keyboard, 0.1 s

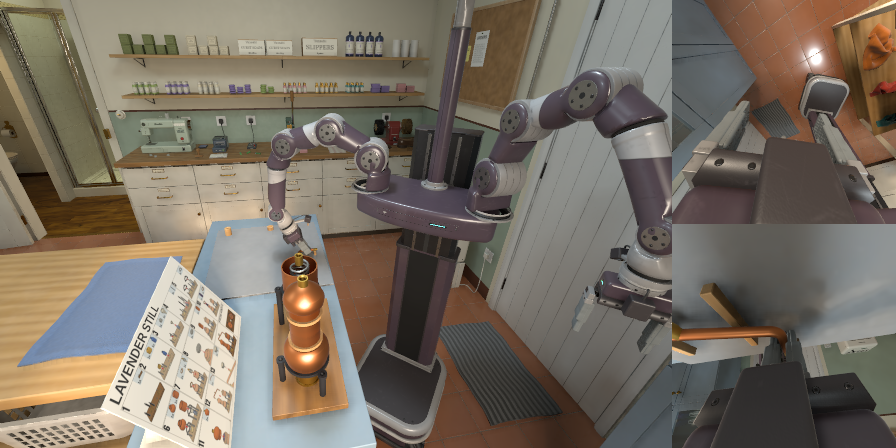R -118 715 1078, 49 86 11, -21 0 98, 11. L 541 468 419, 0 100 0, -86 0 50, 94. Base. Camera 1585, 0 48 88, 100 -1 0

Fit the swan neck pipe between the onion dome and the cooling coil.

R> a1 r10 x11
